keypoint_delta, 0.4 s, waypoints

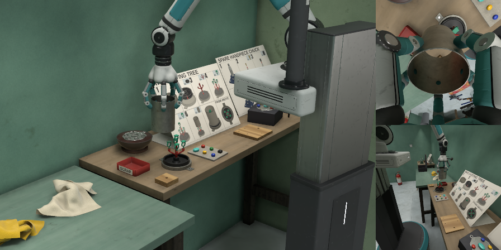R -86 622 1909, -1 100 0, 65 1 -76, 82, tips 0 -48 146, 47 -15 146, 29 40 146, -29 39 146, -46 -15 146. Base. Camera 865, 0 35 94, 100 -1 0

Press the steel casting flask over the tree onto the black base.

R547503496513500491490500511t500534487i455512478m473463478r527462479l544514478 B500500500
